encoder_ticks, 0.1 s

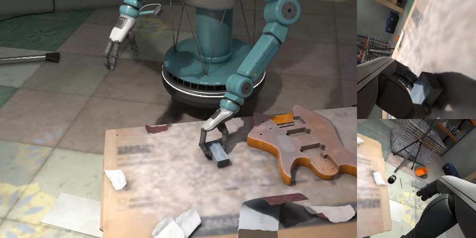R joints 109 2 -113 95 -140 76 -71, 585 46 530, 0 0 -100, 100 0 0, 96, tips 15 -12 123, 21 106 124, 4 106 125. L joints 24 33 -24 69 19 -12 -19, 535 381 277, 23 35 -91, -84 54 0, 34, tips 15 -23 124, 22 -72 125, 5 -72 125. Torso joints 6. Camera 1455 986 1229, -62 -51 -60, -62 78 -3
3284,2073,761,3126,452,2918,1241,96,15,-12,123,21,106,124,4,106,125,2317,2426,1777,2837,2265,1910,1833,34,15,-23,124,22,-72,125,5,-72,125,6

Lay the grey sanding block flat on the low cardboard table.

3284,2073,761,3126,452,2918,1241,96,15,-12,123,21,106,124,4,106,125,2330,2419,1766,2807,2267,1928,1829,20,19,-59,110,21,-46,117,5,-58,121,6
